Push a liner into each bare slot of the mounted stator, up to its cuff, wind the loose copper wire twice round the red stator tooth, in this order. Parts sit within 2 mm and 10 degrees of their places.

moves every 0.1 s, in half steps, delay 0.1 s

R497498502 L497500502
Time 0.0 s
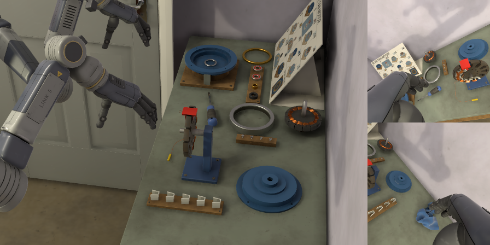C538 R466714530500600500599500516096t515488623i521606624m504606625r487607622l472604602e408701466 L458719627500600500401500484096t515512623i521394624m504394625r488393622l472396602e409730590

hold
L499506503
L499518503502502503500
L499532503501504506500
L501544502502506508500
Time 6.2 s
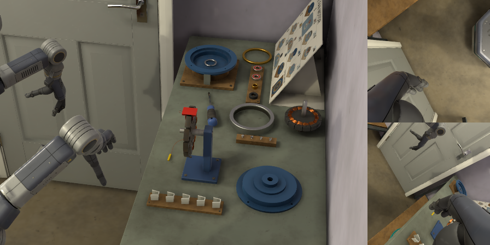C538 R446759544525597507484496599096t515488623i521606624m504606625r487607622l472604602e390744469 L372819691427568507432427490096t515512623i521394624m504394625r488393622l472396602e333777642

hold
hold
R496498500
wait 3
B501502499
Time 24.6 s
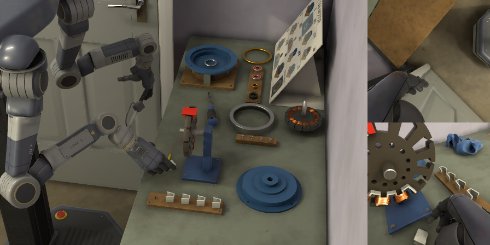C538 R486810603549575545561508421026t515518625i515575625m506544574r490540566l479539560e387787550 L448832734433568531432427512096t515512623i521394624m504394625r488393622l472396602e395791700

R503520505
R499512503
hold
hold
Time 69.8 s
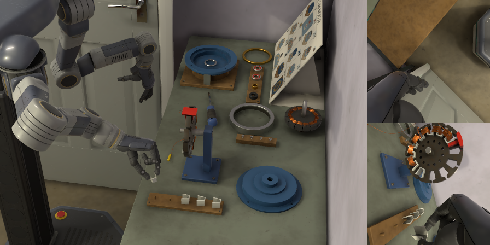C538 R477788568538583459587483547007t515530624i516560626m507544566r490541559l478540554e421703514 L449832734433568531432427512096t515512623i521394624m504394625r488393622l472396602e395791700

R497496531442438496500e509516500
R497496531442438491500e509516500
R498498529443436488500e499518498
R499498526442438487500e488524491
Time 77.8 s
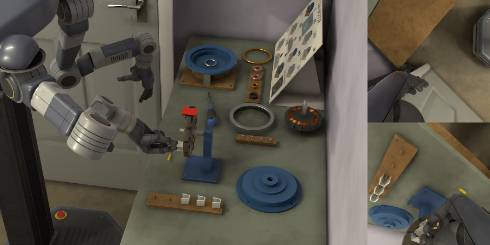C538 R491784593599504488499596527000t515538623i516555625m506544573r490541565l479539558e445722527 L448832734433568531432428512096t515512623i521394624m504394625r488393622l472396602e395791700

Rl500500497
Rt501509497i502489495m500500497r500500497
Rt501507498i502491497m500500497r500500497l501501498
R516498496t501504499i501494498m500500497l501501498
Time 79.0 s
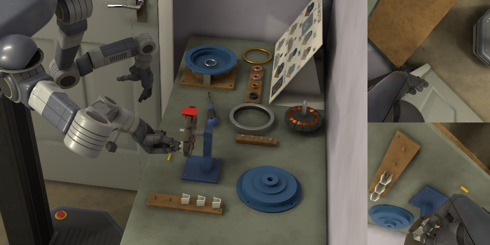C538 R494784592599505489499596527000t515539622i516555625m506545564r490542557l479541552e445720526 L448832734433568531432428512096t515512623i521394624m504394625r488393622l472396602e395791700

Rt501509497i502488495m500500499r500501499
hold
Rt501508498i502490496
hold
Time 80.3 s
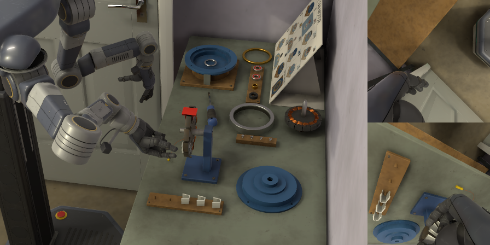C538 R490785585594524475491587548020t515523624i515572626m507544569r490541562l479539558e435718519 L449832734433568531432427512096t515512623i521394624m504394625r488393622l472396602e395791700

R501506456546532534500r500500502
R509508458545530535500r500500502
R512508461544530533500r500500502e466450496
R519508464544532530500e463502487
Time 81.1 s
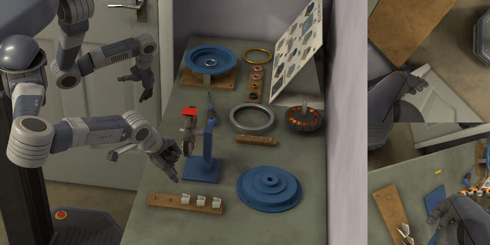C538 R493792568553582476496530595023t515520624i515574626m507543574r490540566l479539559e414714510 L448832734433568531432428512096t515512623i521394624m504394625r488393622l472396602e395791700

R527530491540528530500
R521534497532522524500
R514534501522514515500e515542510
R505528502511508508500
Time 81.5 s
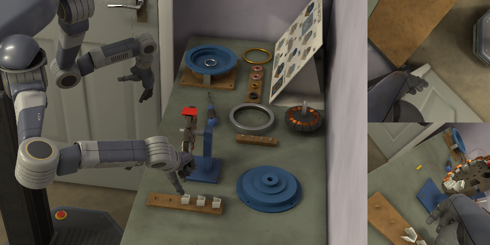C538 R498799566529595495513501599023t515520624i515574626m507543574r490540566l479539559e416730511 L449832734433568531432427512096t515512623i521394624m504394625r488393622l472396602e395790700

R501514502
hold
R498500501500500500500
hold
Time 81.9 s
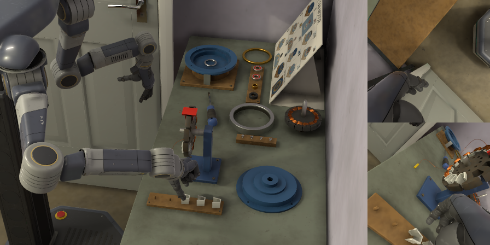C538 R499803566526597499516497599023t515520624i515574626m507543574r490540566l479539559e417733512 L448832734433568531432427512096t515512623i521394624m504394625r488393622l472396602e395791700

hold
R499512498t500506501i500492500
R499526498499502498500t500511501i500486500
R499526498t500511500i501486499
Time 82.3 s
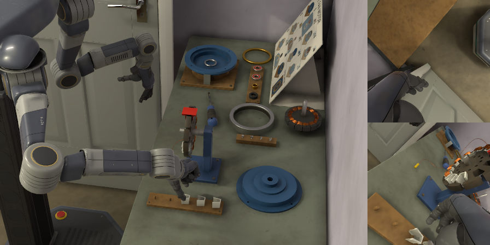C538 R500804566526597499516497599021t515521624i515572626m507543574r490540566l479539559e417734512 L448832734433568531432427512096t515512623i521394624m504394625r488393622l472396602e395791700

R499518498t500511499i501492499
Rt500502500i500498500
R498502501t501503499i501494499m500500499
Rt501504498i501492497m500500497r500500497l500500498
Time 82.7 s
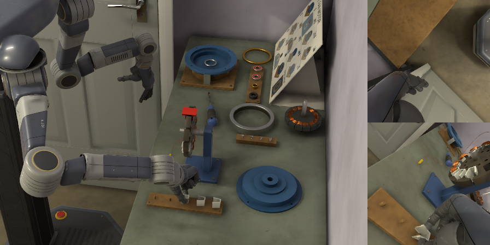C538 R500808566526596499517497598007t515531625i516561626m507543574r490540566l479539559e417737513 L448832734433568531432427512096t515512623i521394624m504394625r488393622l472396602e395791700

Rt501507498i501491497
Ri501493498m500500497r500500497l500500497
Ri501494499m500500497r500500497
Rm500500497l501501498
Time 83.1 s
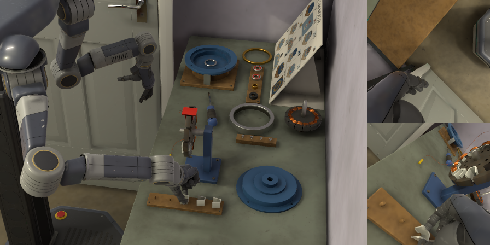C538 R500809566526596499517497598006t515530624i516559625m507543571r490540563l479539557e417737513 L448832734433568531432427512096t515512623i521394624m504394625r488393622l472396602e395791700

R498498501
R498488501i501493498m500500498r500501498l500501498
R498476501
R497462499e499476494
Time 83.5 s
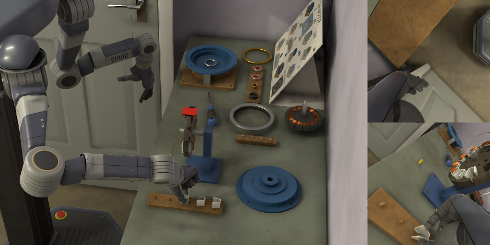C538 R500808566526596499517497598006t515530624i516559626m507543568r490541560l479540555e417737513 L448832734433568531432427512096t515512623i521394624m504394625r488393622l472396602e395791700

R496452500497498499500e501466493
R487448505487490493500e497450490
R474448510477478488500e498440492
R461454517464468481500e493428492
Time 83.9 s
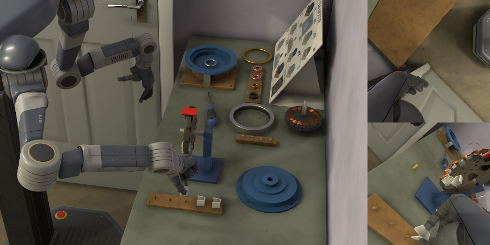C538 R499798566528596495514501599006t515530624i516559626m507544567r490541559l478540554e416729511 L448832734433568531432427512096t515512623i521394624m504394625r488393622l472396602e395791700

R455460523455460477500e502418499
R458466528452458476500e514416508
R463472532452458476500e521424513
R467478535453456478500e527454515
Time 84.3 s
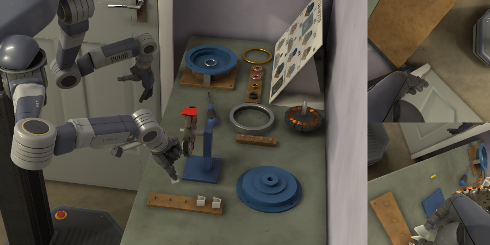C538 R491789569548585477489531594006t515530624i516559626m507544567r490541559l478540554e416712511 L448832734433568531432427512096t515512623i521394624m504394625r488393622l472396602e395791700

R472478536455456477500e531484515
R478482535454458475500e542496518
R482484533451458475500e552488523
R485486534451458475500e566482536
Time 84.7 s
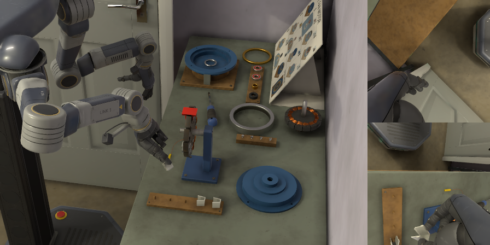C538 R486784577570565470470565570006t515530624i516559626m507544567r490541559l478540554e423705514 L449832734433568531432427512096t515512623i521394624m504394625r488393622l472396602e395791700

R488486536451458475500e573482544
R493488536452458476500e578486553
R496490534452458476500e577492560
R502490531454458475500e572496567
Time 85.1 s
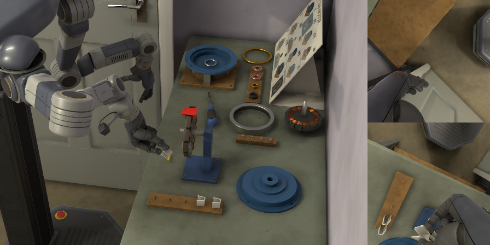C538 R484780585589539477468590531006t515530624i516559626m507544567r490541559l478540554e438702524 L448832734433568531432427512096t515512623i521394624m504394625r488393622l472396602e395791700

R507492528454458475500
R511494524458462478500
R515496519464468481500
R518498511474478487500
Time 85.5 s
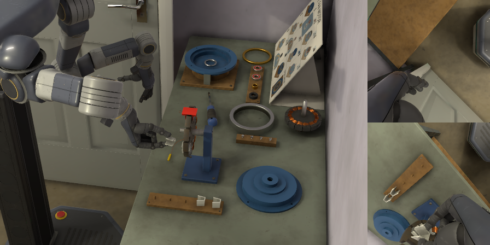C538 R486777592599517498483598490006t515530624i516559626m507544567r490541559l478540554e452701537 L449832734433568531432427512096t515512623i521394624m504394625r488393622l472396602e395791700

R518498504484486493500
R511498499493494495500
hold
hold
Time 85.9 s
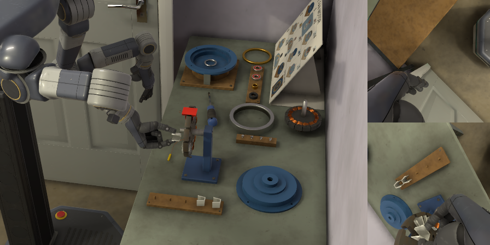C538 R490777594599510508493597475006t515530624i516559626m507544567r490541559l478540554e455700542 L449832734433568531432427512096t515512623i521394624m504394625r488393622l472396602e395791700

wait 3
R499500498
Rt502506499m500501499
R497500499
hold
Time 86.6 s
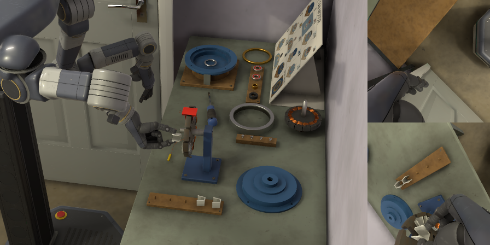C538 R490777594599510508493597475007t516530625i516559626m507544567r490541559l478540554e455700542 L448832734433568531432427512096t515512623i521394624m504394625r488393622l472396602e395791700

hold
Re497512490
Re488542466
Re479568450
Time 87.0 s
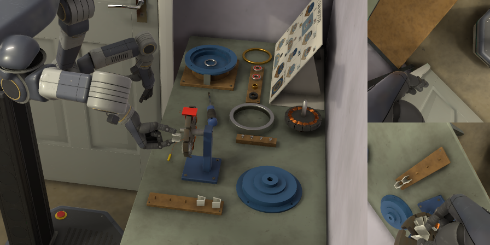C538 R490777594599510508493597475007t516530625i516559626m507545566r490541559l478540554e455702541 L449832734433568531432427512096t515512623i521394624m504394625r488393622l472396602e395791700

R499500498500500500500e473576448
Re472576458
Re468580463
Re464582470
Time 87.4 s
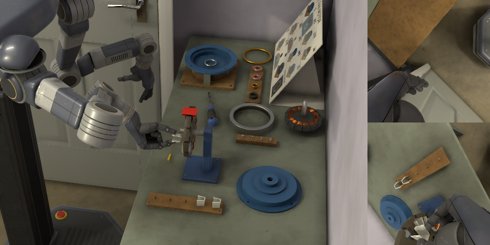C538 R490777594599510508492597475007t516530625i516559626m507545566r490541559l478540554e450717531 L449832734433568531432427512096t515512623i521394624m504394625r488393622l472396602e395791700

Rt500507498i501493498e461584476
Re459584484
R497498499e457582490
Re459574496
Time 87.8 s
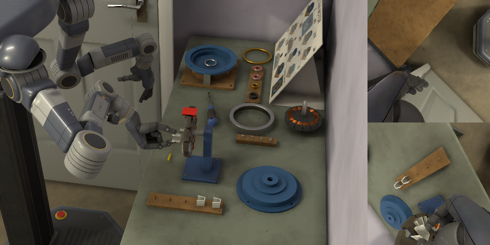C538 R490777594599510508492597475007t516530625i516559626m507545566r490541559l478540554e442736526 L448832734433568531432427512096t515512623i521394624m504394625r488393622l472396602e395791700

Re472548500
hold
hold
R499502498496500500500t500508498i501491497
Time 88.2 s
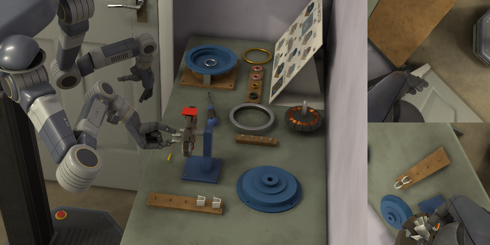C538 R490777594599510508492597475007t516530625i516559626m507545566r490541559l478540554e436746525 L448832734433568531432427512096t515512623i521394624m504394625r488393622l472396602e395791700

R503502496494498501500t500510498i502490497m500500499r499501499l500501499
R505502497496498500500m500500498r499501498l500501498
R507500496m500500497
Ri501490497r500501498
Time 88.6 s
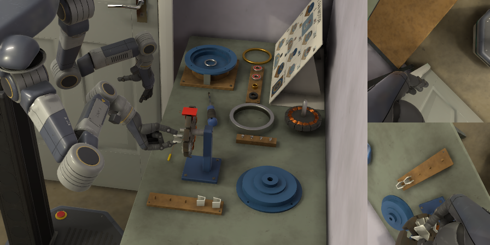C538 R491777593599510508492596472007t515530625i516559626m507545565r490542558l478541552e436745525 L449832734433568531432427512096t515512623i521394624m504394625r488393622l472396602e395791700

hold
hold
R503500501506500499500
R507498501511500499500
